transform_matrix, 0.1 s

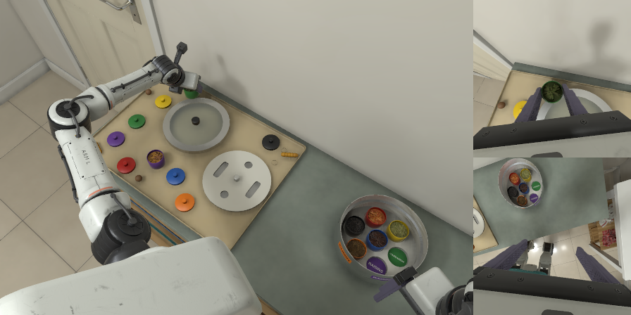R 416 -144 1155, 0 0 -100, 0 -100 0, 128. L 394 777 875, 36 39 -84, 73 -69 -1, 52. Base. Camera 155 -80 1808, 22 48 -85, 89 -46 -3
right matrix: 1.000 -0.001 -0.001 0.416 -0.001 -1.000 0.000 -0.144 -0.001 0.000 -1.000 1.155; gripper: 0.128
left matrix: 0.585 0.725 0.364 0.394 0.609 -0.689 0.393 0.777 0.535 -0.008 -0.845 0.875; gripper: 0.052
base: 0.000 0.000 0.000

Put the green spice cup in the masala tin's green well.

right matrix: 1.000 -0.001 0.000 0.416 -0.001 -1.000 0.000 -0.144 0.000 0.000 -1.000 1.155
left matrix: 0.683 0.595 0.424 0.415 0.503 -0.804 0.317 0.719 0.530 -0.003 -0.848 0.882; gripper: 0.042
